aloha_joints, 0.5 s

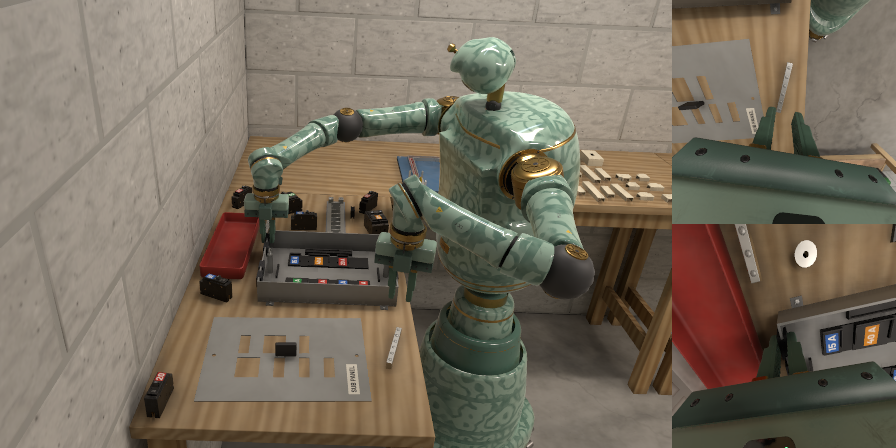R joints 97 4 -104 43 -110 97 -69, 625 -84 911, -2 -1 -100, -98 21 1, 11. L joints 80 73 -60 120 137 -128 -26, 405 352 1010, 0 -1 -100, -88 47 0, 24. Torso joints 300. Base. Camera 759 1235 1661, -21 -86 -47, -98 21 4
[1.388, 1.278, -1.051, 2.094, 2.392, -2.237, -0.461, 0.22, 1.700, 0.071, -1.807, 0.752, -1.922, 1.691, -1.200, 0.10, 0.300, 0.000, 0.000, 0.000]

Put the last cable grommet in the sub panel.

[1.388, 1.278, -1.051, 2.094, 2.392, -2.236, -0.462, 0.22, 1.697, 0.071, -1.807, 0.753, -1.922, 1.689, -1.197, 0.22, 0.300, 0.000, 0.000, 0.000]
